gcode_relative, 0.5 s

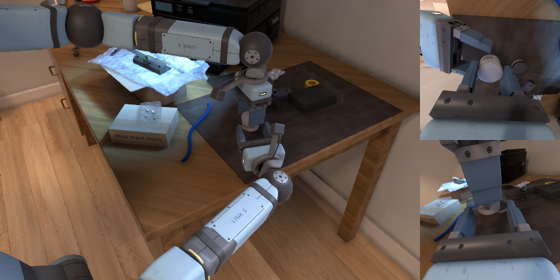R 741 83 90, 32 94 14, 95 -32 0, 61. L 747 103 130, 0 0 -100, 14 99 0, 46. Camera 316 -464 627, 37 68 -63, 87 -50 -3

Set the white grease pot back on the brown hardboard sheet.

T1 G91 G1 X-28.3 Y-81.2 Z0.0 A0.3 B0.1 C0.0 S69.0
T2 G91 G1 X-18.9 Y37.8 Z-8.6 A0.1 B0.0 C3.8 S38.0
